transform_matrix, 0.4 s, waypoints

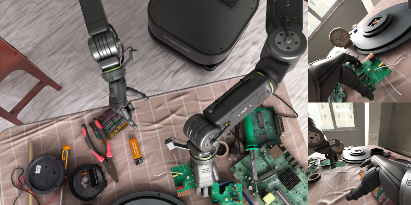R 657 124 102, -8 72 -68, 96 25 15, 53, tips 13 -6 104, 13 84 105, 5 37 63, -9 34 55, -18 32 50. L 710 350 48, -1 -2 -100, -70 -72 2, 81, tips 13 9 104, 19 -87 105, 5 -87 105, -8 -35 47, -18 -36 43. Camera 782 263 925, -20 -14 -97, -56 83 -1
right matrix: -0.282 0.956 -0.080 0.657 0.642 0.250 0.725 0.124 0.713 0.153 -0.684 0.102; gripper: 0.053; thumb: 0.013 -0.006 0.104; index: 0.013 0.084 0.105; middle: 0.005 0.037 0.063; ring: -0.009 0.034 0.055; little: -0.018 0.032 0.050
left matrix: 0.716 -0.698 -0.007 0.710 -0.698 -0.716 -0.015 0.350 0.006 0.016 -1.000 0.048; gripper: 0.081; thumb: 0.013 0.009 0.104; index: 0.019 -0.087 0.105; middle: 0.005 -0.087 0.105; ring: -0.008 -0.035 0.047; little: -0.018 -0.036 0.043

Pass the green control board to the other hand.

right matrix: -0.282 0.956 -0.080 0.657 0.642 0.250 0.725 0.124 0.713 0.153 -0.685 0.101; gripper: 0.054; middle: 0.005 0.036 0.063; ring: -0.009 0.034 0.056
left matrix: 0.415 -0.910 0.003 0.668 -0.908 -0.415 -0.053 0.269 0.050 0.019 -0.999 0.061; gripper: 0.069; thumb: 0.013 -0.003 0.107; index: 0.019 -0.081 0.107; middle: 0.005 -0.082 0.106; ring: -0.008 -0.036 0.047
